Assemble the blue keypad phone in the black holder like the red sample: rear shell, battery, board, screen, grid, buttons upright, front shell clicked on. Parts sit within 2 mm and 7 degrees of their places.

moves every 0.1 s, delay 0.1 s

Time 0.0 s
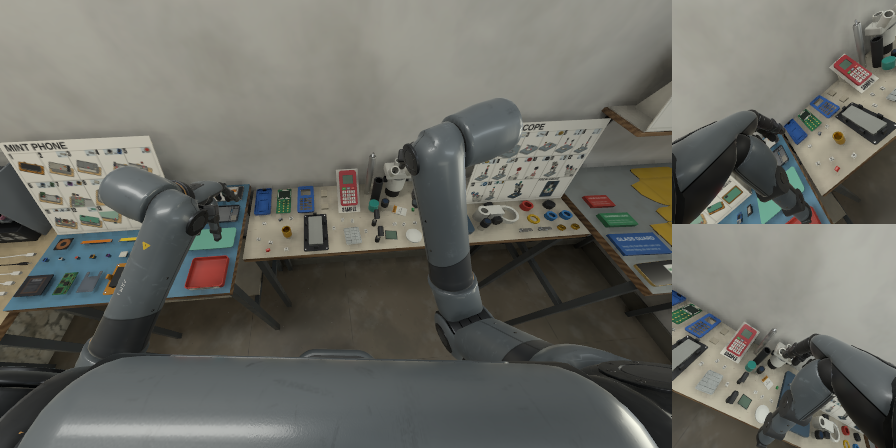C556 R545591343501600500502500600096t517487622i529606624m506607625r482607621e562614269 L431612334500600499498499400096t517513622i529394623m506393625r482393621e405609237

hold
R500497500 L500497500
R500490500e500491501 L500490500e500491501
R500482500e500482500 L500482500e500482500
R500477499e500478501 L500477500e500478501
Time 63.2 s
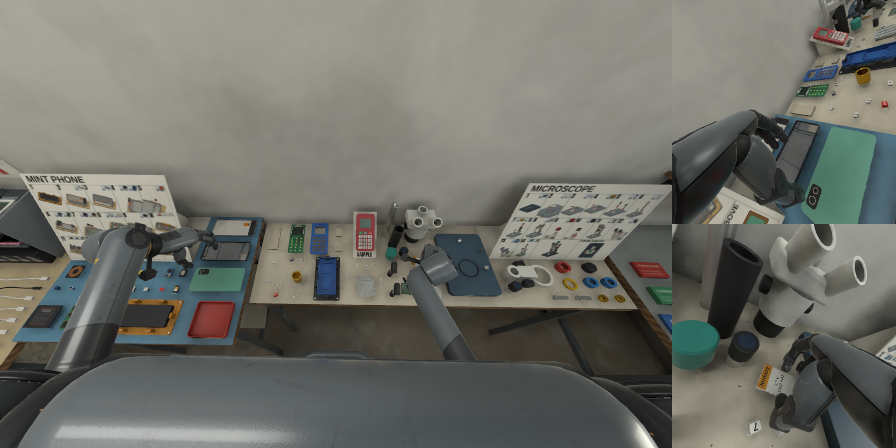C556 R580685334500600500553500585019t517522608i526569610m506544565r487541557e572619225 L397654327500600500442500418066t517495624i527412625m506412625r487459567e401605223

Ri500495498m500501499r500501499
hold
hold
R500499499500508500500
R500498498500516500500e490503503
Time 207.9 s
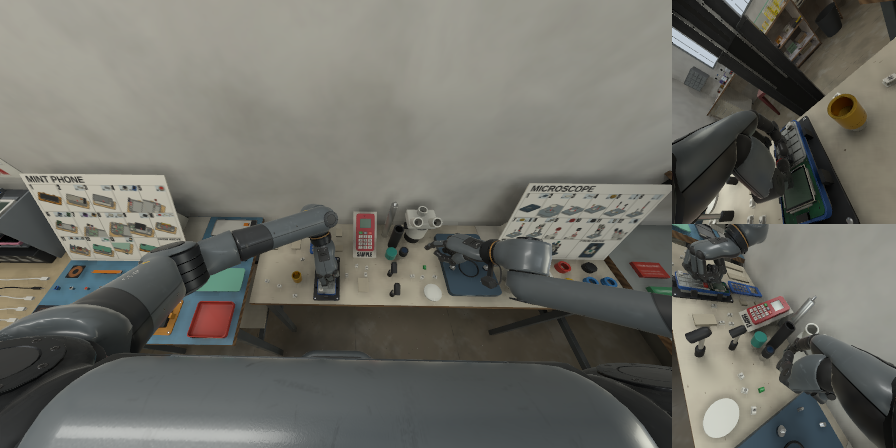C556 R585654324500600500445500584000t536577594i530610621m506540565r487537560e629547245 L494680321520598499486504599000t517464608i525445609m506456567r487459560e426597292

Lt500501500i500499500
Lt500502500i500498500
Lt500503500i500497500
Lt500503500i500496500m500500503r500501502
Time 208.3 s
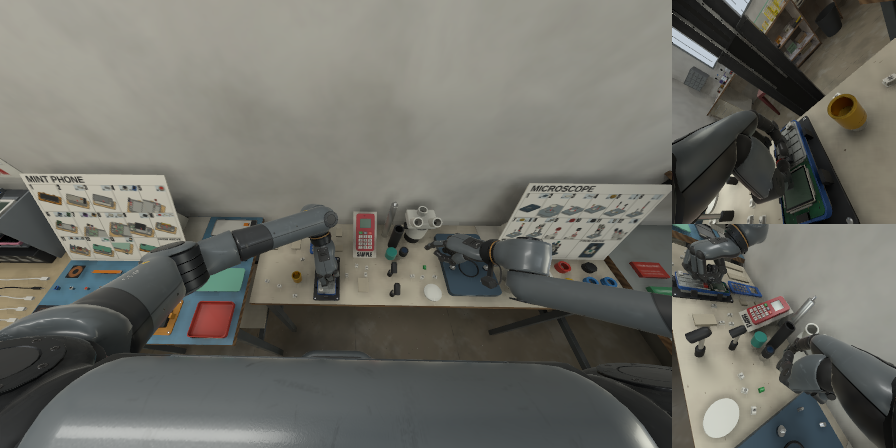C556 R585654324500600500445500584000t536577594i530610621m506540565r487537560e629547245 L494680321520598499486504599000t517465608i525443609m506456567r487459560e426597292

Lm500500505r500501504
Lm500500506r500501505
Lm500500505r500500504
Lr500500503
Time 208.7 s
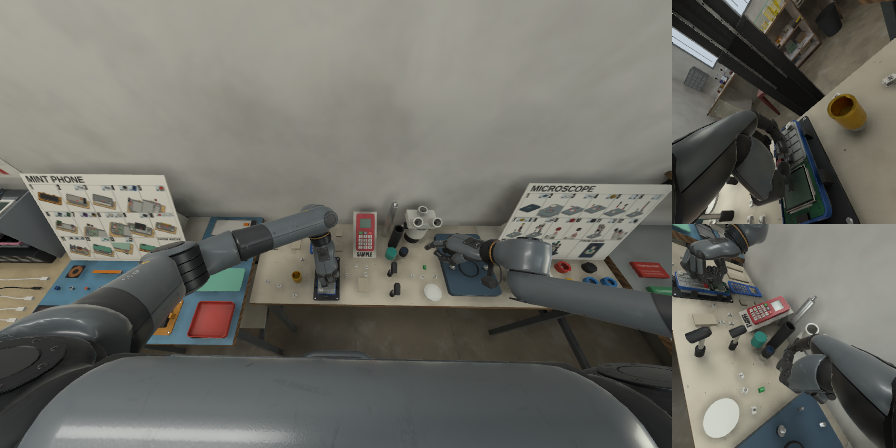C556 R585654324500600500445500584000t536577594i530610621m506540565r487537560e629547245 L494680321520598499486504599002t517467608i525440609m506457572r487460564e426597292

hold
hold
L498492500t500502500i500498500
L495484499
L485481498
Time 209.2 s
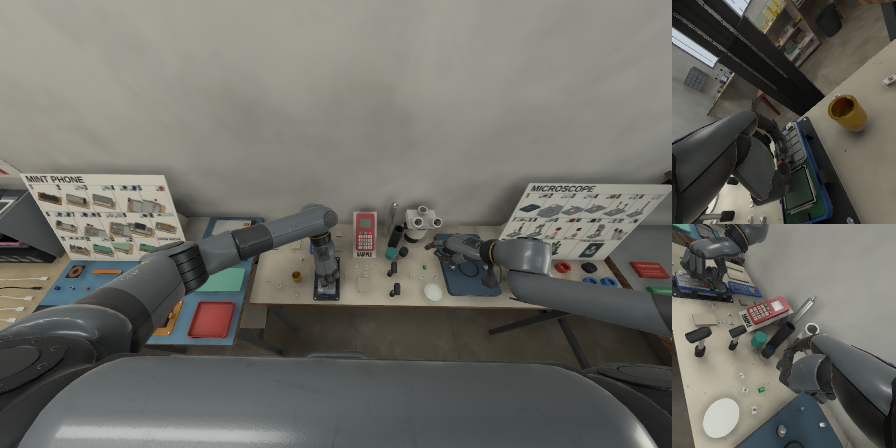C556 R585654324500600500445500584000t536577594i530610621m506540565r487537560e628547245 L493679321520598499485504599003t517468608i525440609m506457574r487460567e425596292

L473482495500499500500
L462488494
L456495493500499500500
L454500492500499500500
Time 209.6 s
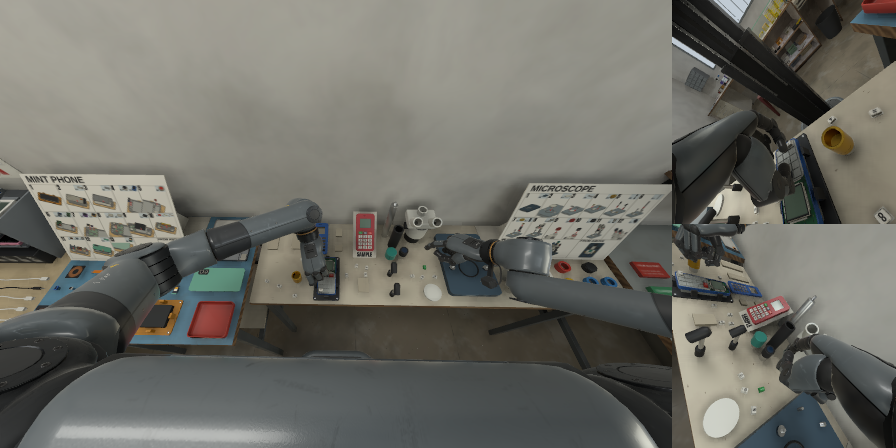C556 R585654324500600500445500584000t536577594i530610621m506540565r487537560e628547245 L485672320520598500484503599005t517469608i525438609m506457574r487460567e413593289

L454503493500498500500
L456509493e476490485
L458515493e482492487
L469521495500499500500e491499491
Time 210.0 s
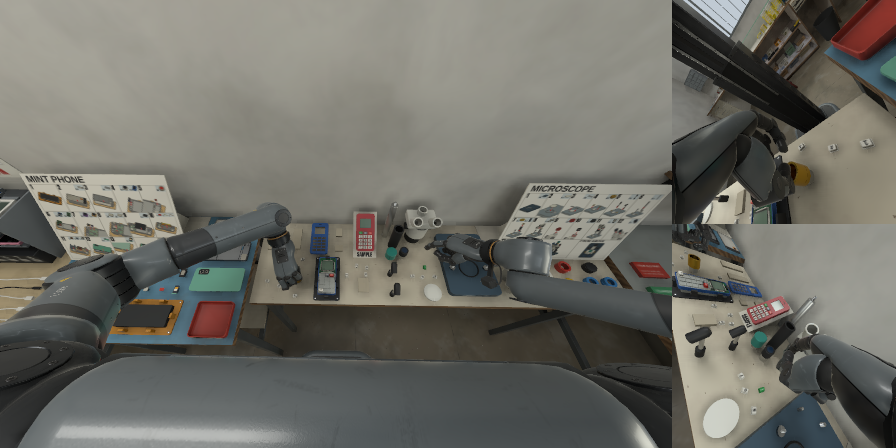C556 R585654324500600500445500584000t536577594i530610621m506540565r487537560e629547245 L462673316521598501482503598005t517469608i525438609m506457574r487460567e400589281

L479523498
L490519499
L497513499
L500507500
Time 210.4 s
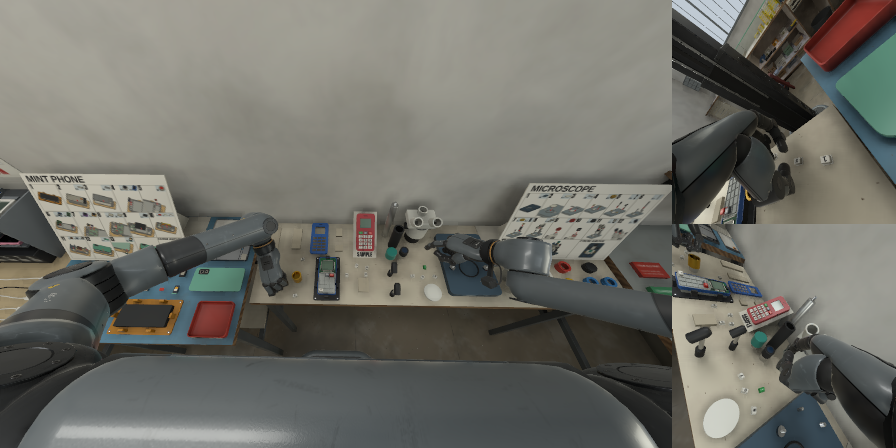C556 R585654324500600500445500584000t536577594i530610621m506540565r487537560e629546245 L452682314521598501481503598005t517469608i525438609m506457574r487460567e399590278

hold
hold
hold
L501500499499499500500
L501502498499497500500
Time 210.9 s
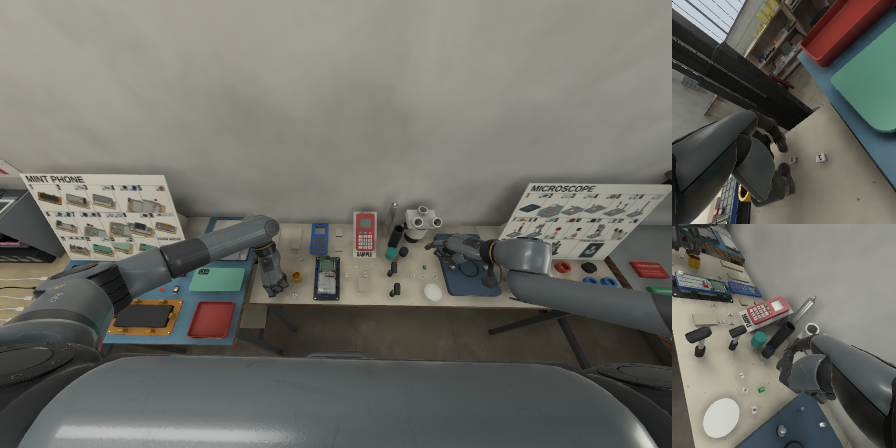C556 R585654324500600500445500584000t536577594i530610621m506540565r487537560e629546245 L452684314521598501481503598005t517469608i525438609m506457574r487460567e399591278

L501504497500496500500
L500505497500497500500
L500505498
L500506499
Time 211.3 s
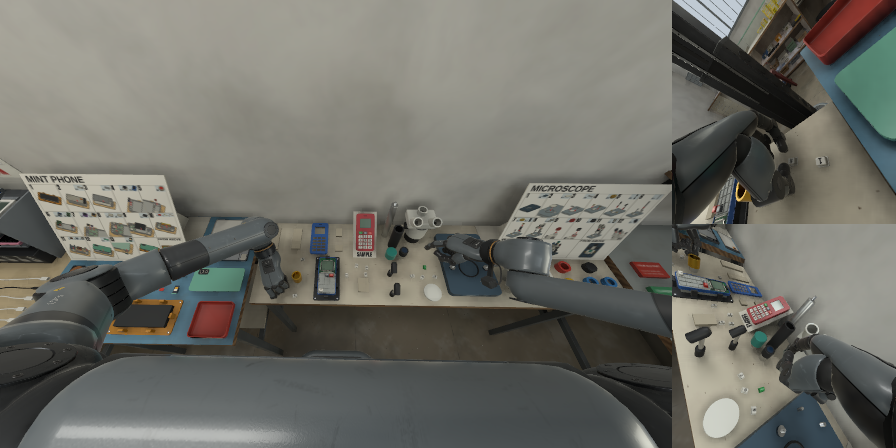C556 R585654324500600500445500584000t536577594i530610621m506540565r487537560e629546245 L453685314520598501477504597005t517469608i525438609m506457574r487460567e399591277

L500506500
L500506500
L500506500
L500505500
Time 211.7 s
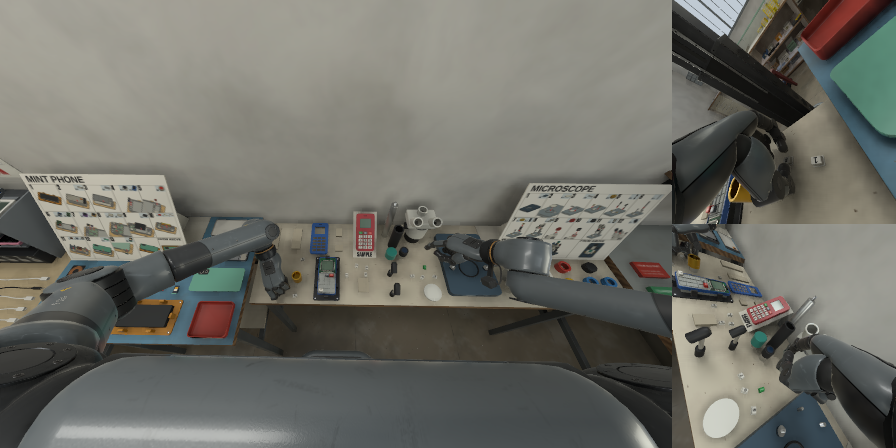C556 R585654324500600500445500584000t536577594i530610621m506540565r487537560e629546245 L453688313521598501477504597005t517469608i525438609m506457574r487460567e400592277

L500500500
hold
hold
hold
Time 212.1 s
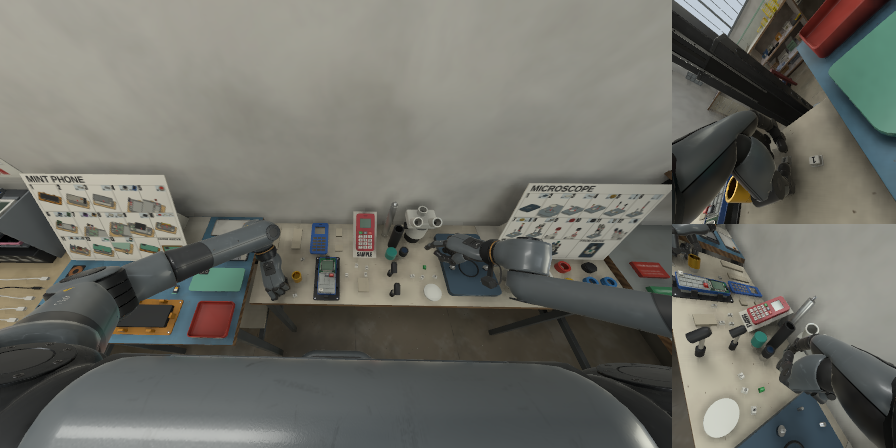C556 R585654324500600500445500584000t536577594i530610621m506540565r487537560e629547245 L453688313520598501477504597005t517469608i525438609m506457574r487460567e401593278

Li500499500
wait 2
L500499500
L500498500
L500498500
hold
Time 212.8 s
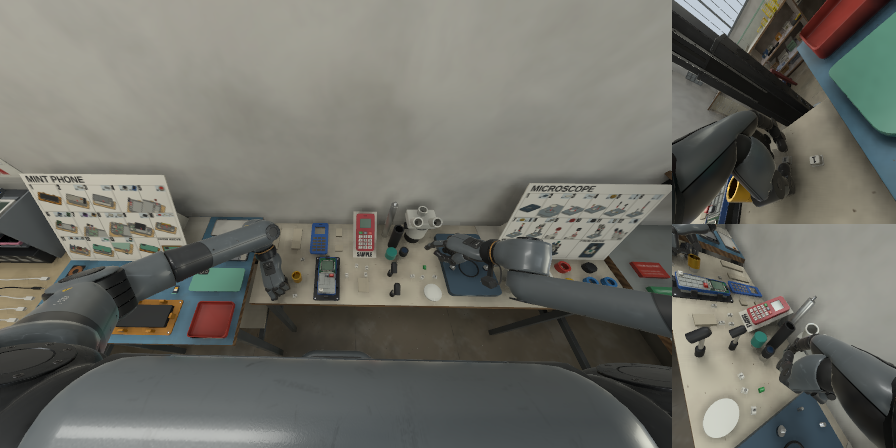C556 R585654324500600500445500584000t536577594i530610621m506540565r487537560e629546245 L453688313520598501477504597006t517469608i525437609m506457574r487460567e401593277

hold
Lt500499500i500501500
Lt500495500i499505500
hold
Li499505500
Lt500497500i499505500
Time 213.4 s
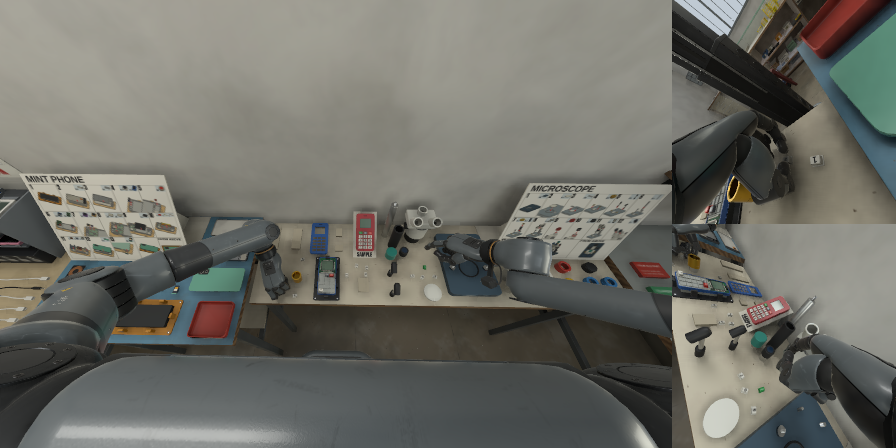C556 R585654324500600500445500584000t536577594i530610621m506540565r487537560e629546245 L453688313521598501477504597001t517466608i525441609m506457574r487460567e401593277

Li499505500
Lt500497500i499505500
Lt501500499i500502499
Lt501498497i500502497m500500498r500500498
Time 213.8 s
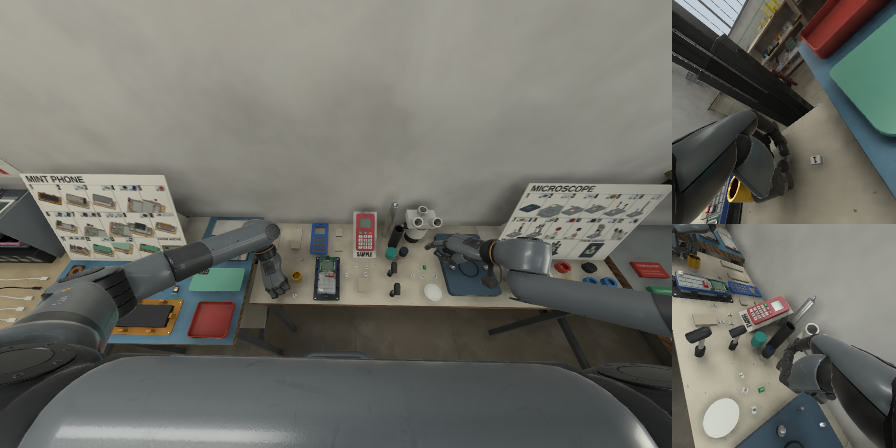C556 R585654324500600500445500584000t536577594i530610621m506540565r487537560e629546245 L453688313521598501477504597000t517464609i525445610m506457574r487460567e400593277

Li500502497m500500497r500500497
Lt501495498i500504498
Lm500500497r500500497
Lm500500497r500500497
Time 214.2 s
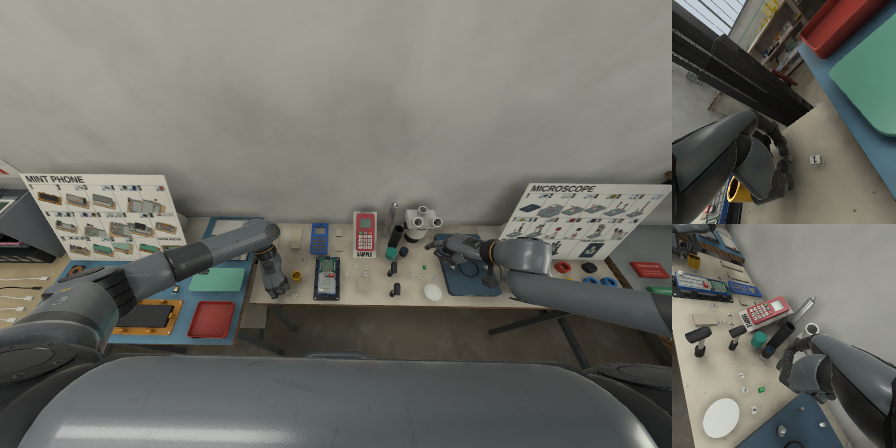C556 R585654324500600500445500584000t536577594i530610621m506540565r487537560e629546245 L453688313521598501477504597000t517465607i525445609m506457572r487460564e401593277

Lm500500497
L500500500
L500499500m500499498r500499498
L500497500
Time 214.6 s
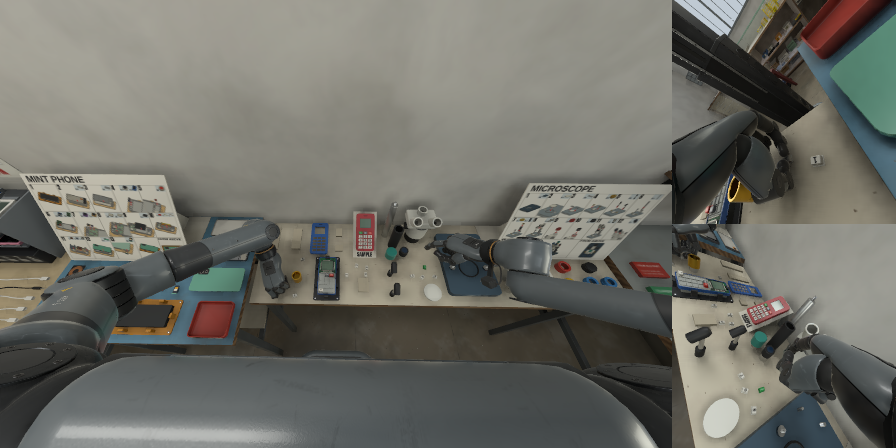C556 R585654324500600500445500584000t536577594i530610621m506540565r487537560e629547245 L453687313520598501477504597000t517464608i525445609m506457569r487460561e400593277

L500495500
L500492500
L501488499
L507479499
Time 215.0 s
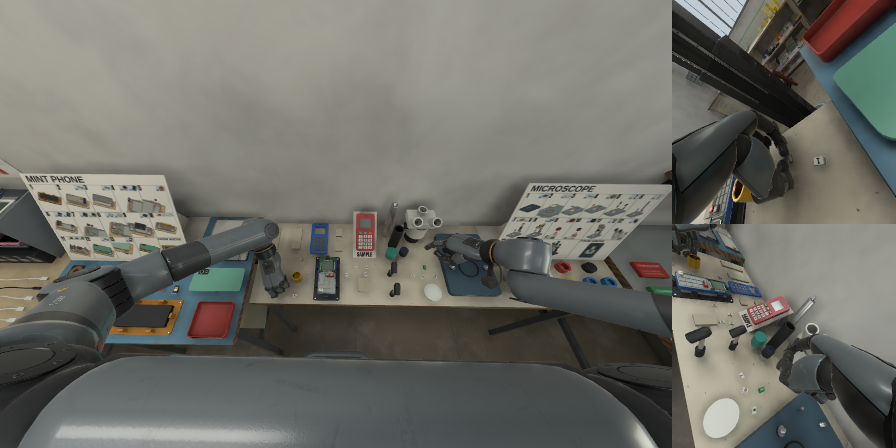C556 R585654324500600500445500584000t536577594i530610621m506540565r487537560e629546245 L453685313521598501477504597000t517464608i525445609m506456567r487459560e399592277

L516470498500501500500
L529469496500502500500
L541474494500502500500
L548482494500503500500
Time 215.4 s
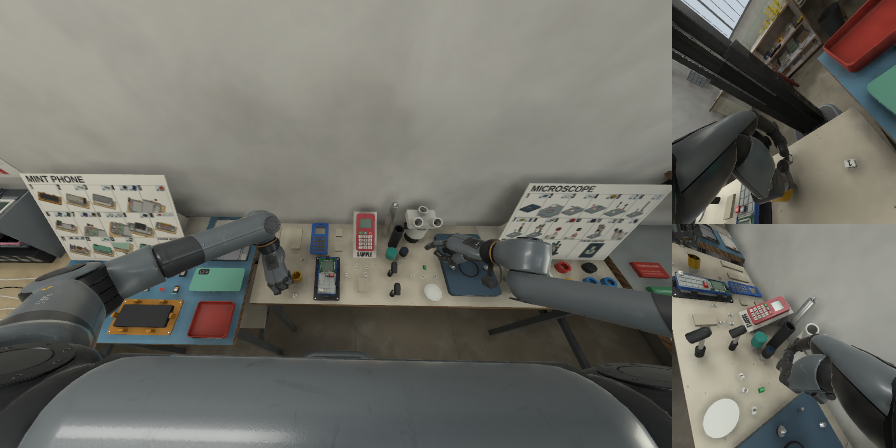C556 R585654324500600500445500584000t536577594i530610621m506540565r487537560e629546245 L460674312521598501478503598000t517464608i525445609m506456567r487459560e397589278

L551489494500503500500
L553495493500503499500
L553500493500503499500
L544508494500502500500
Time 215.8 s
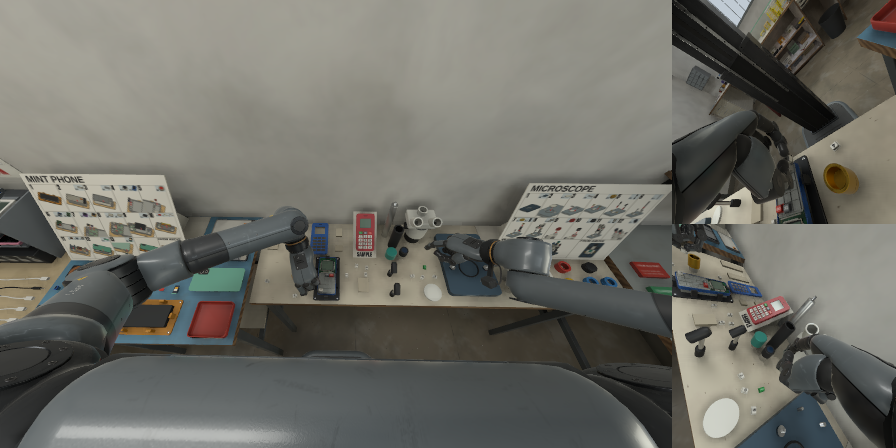C556 R585654324500600500445500584000t536577594i530610621m506540565r487537560e629546245 L482669310521598500483503598000t517464608i525445609m506456567r487459560e407593283

L533517495500501500500
L519518498
L507515499500501499500
L501509500
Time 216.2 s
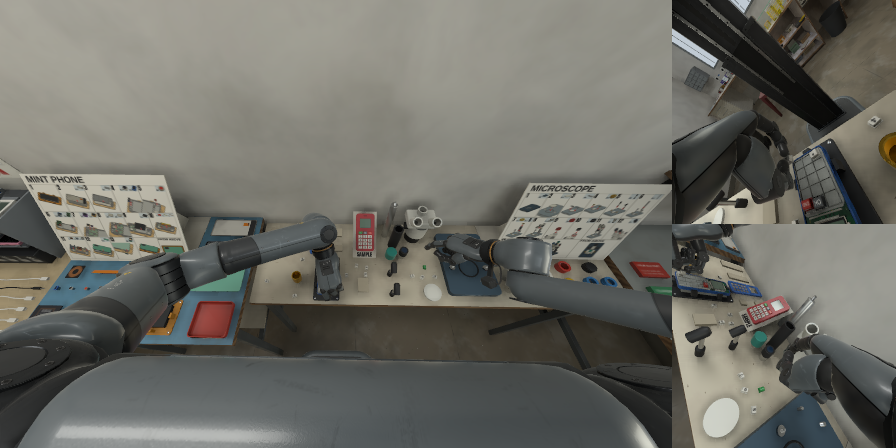C556 R585654324500600500445500584000t536577594i530610621m506540565r487537560e628546245 L497674308520598499485504599000t517464608i525445609m506456567r487459560e419598287

L500504499
hold
L499500500
hold
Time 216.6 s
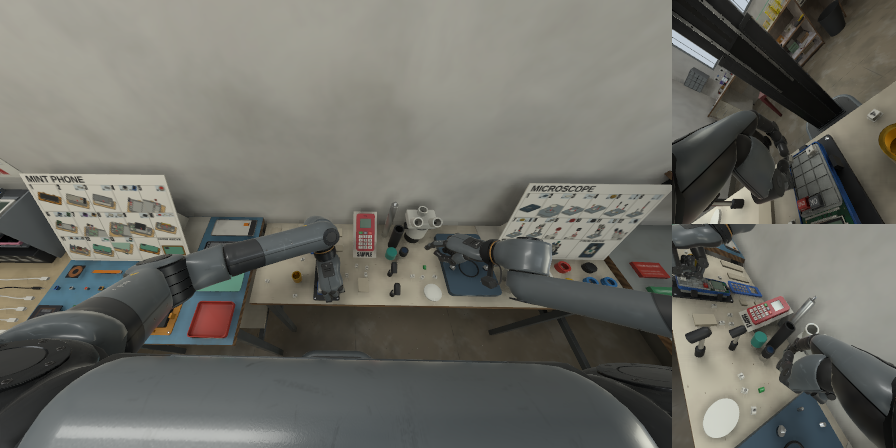C556 R585654324500600500445500584000t536577594i530610621m506540565r487537560e629546245 L498677307521598499485504599000t517464608i525445609m506456567r487459560e420599287

Lt500496499
L500500500
L500501500500499501500
L500503500500498501500
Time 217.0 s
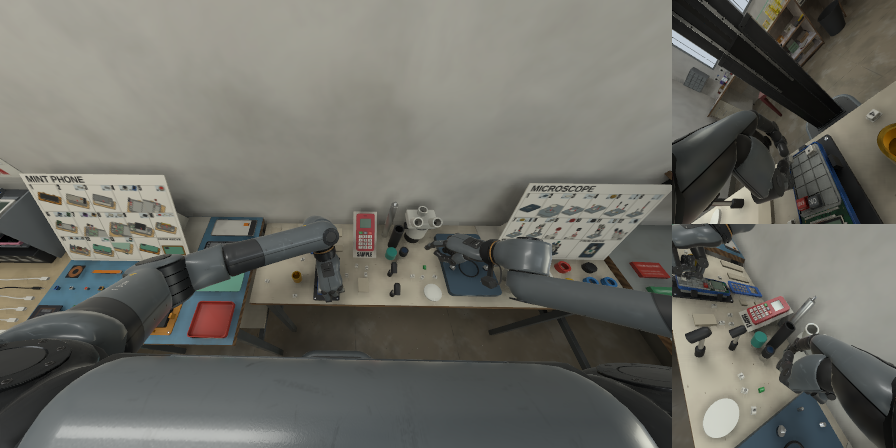C556 R585654324500600500445500584000t536577594i530610621m506540565r487537560e629546245 L497677308521598499485504599000t517464608i525446609m506456567r487459560e420599287

L500505500
L500506500
L500505500
L500504500
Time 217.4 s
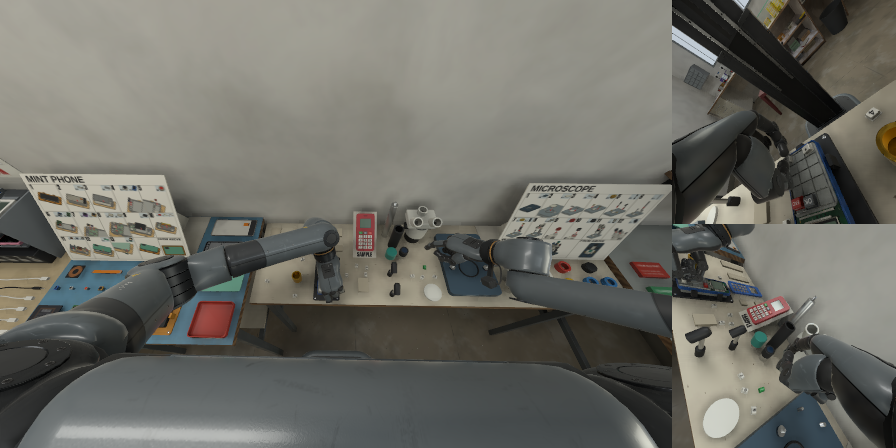C556 R585654324500600500445500584000t536577594i530610621m506540565r487537560e629546245 L497679308520598500484504599000t517464609i525446609m506456567r487459560e421600286

hold
hold
hold
Lt500498499i500502499
Lt500501500i500499500
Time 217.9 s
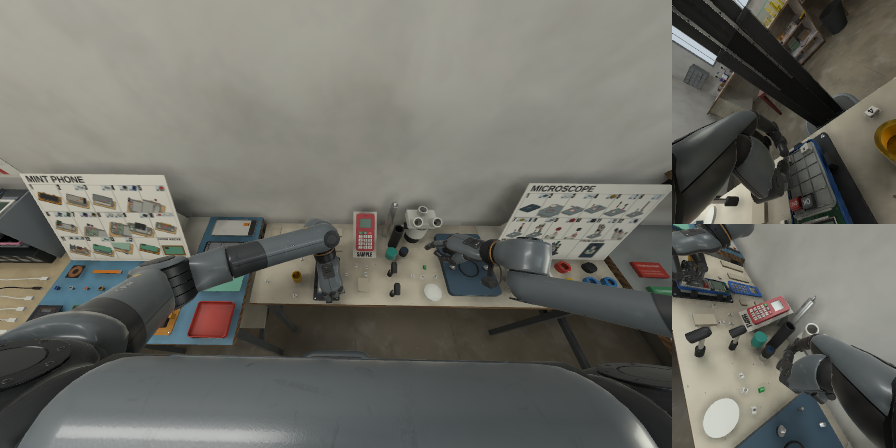C556 R585654324500600500445500584000t536577594i530610621m506540565r487537560e629546245 L497680308520598500484504599000t517464609i525446609m506456567r487459560e421600286

hold
Lt500502500i500498500
Lt500504500i500495500m500500502r500500502
Lt501502500m500501505r500501504
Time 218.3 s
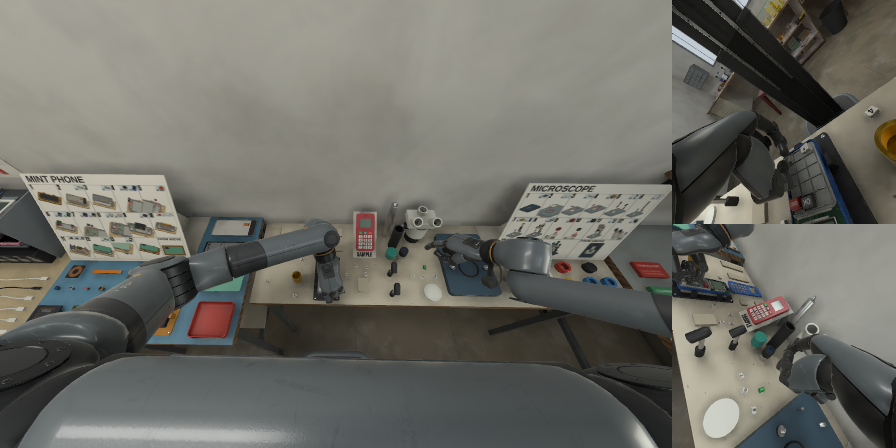C556 R585654324500600500445500584000t536577594i530610621m506540565r487537560e629546245 L497680308520598500484504599000t516465609i525445609m506456567r487459560e421600286

Lt501501499m500500505r500501505
Lm500500505r500501505
Lm500500503
hold
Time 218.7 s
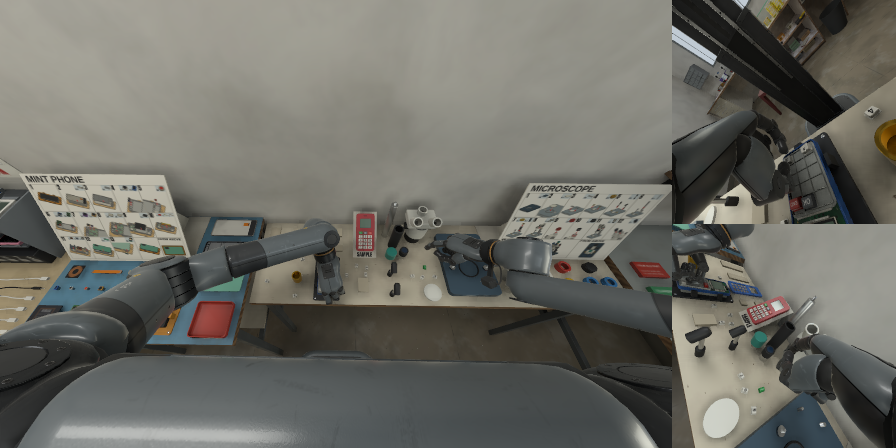C556 R585654324500600500445500584000t536577594i530610621m506540565r487537560e629546245 L497680308520598500484504599003t517467608i525440609m506456572r487460564e421600286

Lm500500501
hold
Lt500501500i500499500
L498498496t500502500i500498500
L496495492500498500500e489497497
L490496484500495500500
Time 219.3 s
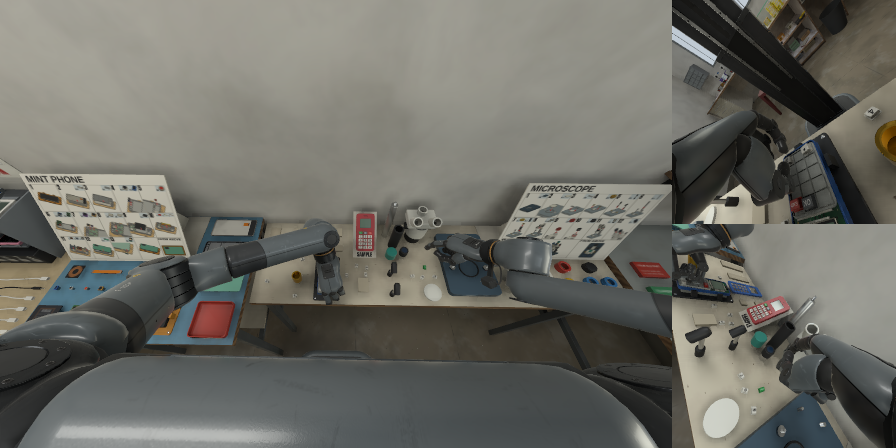C556 R585654324500600500445500584000t536577594i530610621m506540565r487537560e628546245 L497680307520598500484504599004t517468608i525440609m506456575r487460566e421600286

L483499475500492500500
L475500472500489500500
L470500475500487499500
L467500485500486499500
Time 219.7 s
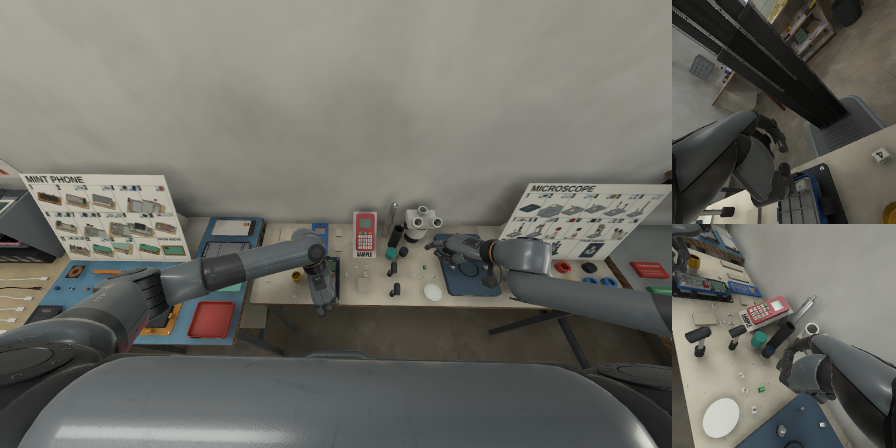C556 R585654324500600500445500584000t536577594i530610621m506540565r487537560e628547245 L490679298520598502472503596006t517469608i525438609m506456575r487460566e409599278

L466501498500485500500
L466501512499485500500
L468501523499486500500
L474503526500489500500
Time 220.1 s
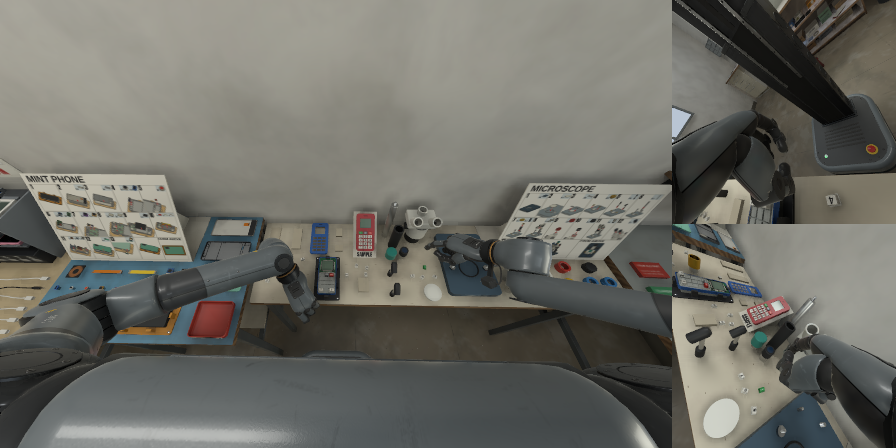C556 R585654324500600500445499584000t536577594i530610621m506540565r487537560e629547245 L475679296519598507452504587006t517469608i525438609m506456575r487460566e395594268

L481507524500492500500
L489510516500495500500
L496510506
L499508501
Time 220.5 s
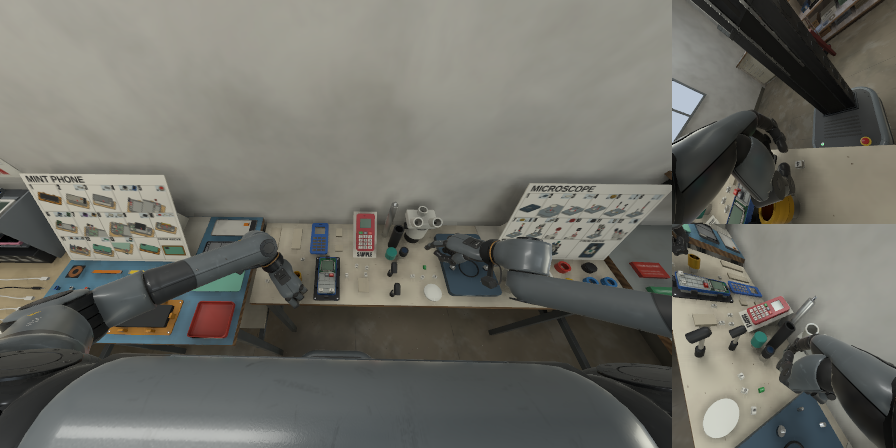C556 R585654324500600500445500584000t536577594i530610621m506540565r487537560e629547245 L467681306518598509440504580006t517469608i525438609m506456575r487460566e394593267

hold
hold
hold
L501501499500502500500
L502503498500505499500
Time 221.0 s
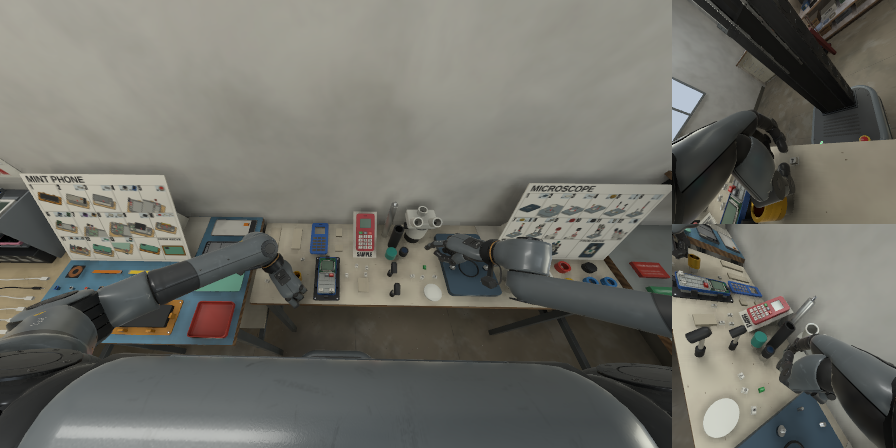C556 R585654324500600500445500584000t536577594i530610621m506540565r487537560e629547245 L466683306518598509440504580006t517469608i525438609m506456575r487460566e395593267

L502504498501506499500
L501505499
L500505500
L499506500
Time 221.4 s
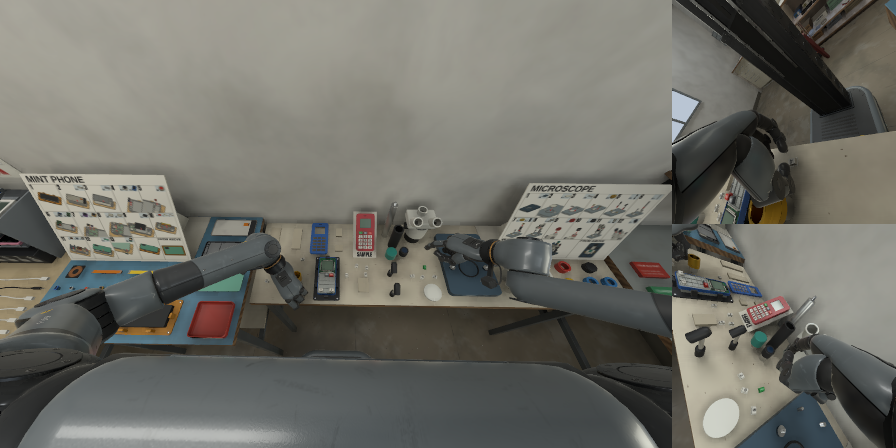C556 R585654324500600500445500584000t536577594i530610621m506540565r487537560e629547245 L467685306520598509446503584006t517469608i525438609m506456575r487460566e396594268

L499506500
L500506500
L501505500
L500505500
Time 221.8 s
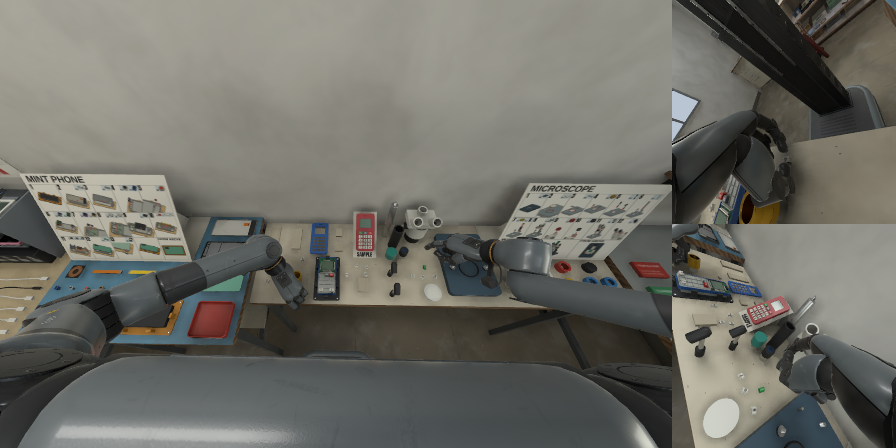C556 R585654324500600500445500584000t536577594i530610621m506540565r487537560e629547245 L467688306520598509446503584006t517469608i525438609m506456575r487460566e397596268

L500500500i500499500
hold
hold
hold
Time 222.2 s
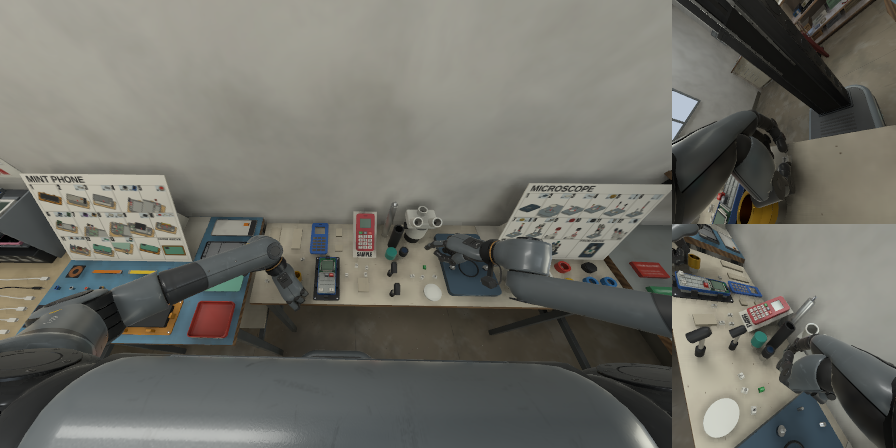C556 R585654324500600500445500584000t536577594i530610621m506540565r487537560e629547245 L467688306520598509446503584006t517469608i525438609m506456575r487460566e398596269

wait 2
L499499500
L499498500
L500498500
hold
